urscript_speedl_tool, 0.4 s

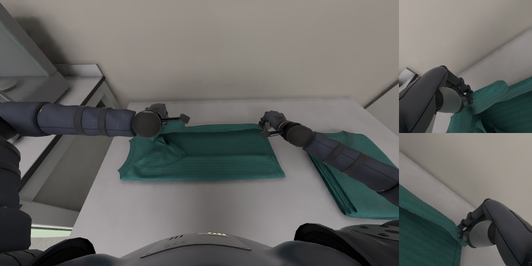R 310 490 441, -2 91 40, -5 -41 91, 0, tips 15 37 125, 22 52 126, 3 50 127, -13 47 121, -28 48 109. L -149 420 397, -5 96 29, 15 29 -94, 0, tips 16 -41 125, 24 -54 127, 3 -51 126, -13 -47 121, -28 -49 109. Base. Head -3 52. Camera 547, 0 78 62, 100 0 0

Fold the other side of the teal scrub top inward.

speedl(in_tool([-0.001, -0.040, 0.004, -0.15, 0.04, -0.05]), a=5) # right
rq_move(255) # right
set_thumb([0.000, 0.000, 0.000]) # right
set_index([0.000, 0.000, 0.000]) # right
set_middle([0.000, 0.000, 0.000]) # right
set_ring([0.000, 0.000, 0.000]) # right
set_little([0.000, 0.000, 0.000]) # right
speedl(in_tool([-0.009, 0.097, 0.034, 0.12, -0.07, -0.21]), a=5) # left
rq_move(255) # left
set_thumb([0.000, 0.000, 0.000]) # left
set_index([0.000, 0.000, 0.000]) # left
set_middle([0.000, 0.000, 0.000]) # left
set_ring([0.000, 0.000, 0.000]) # left
set_little([0.000, 0.000, 0.000]) # left
set_base([0.000, 0.000, 0.000])
set_head([0.00, 0.00])
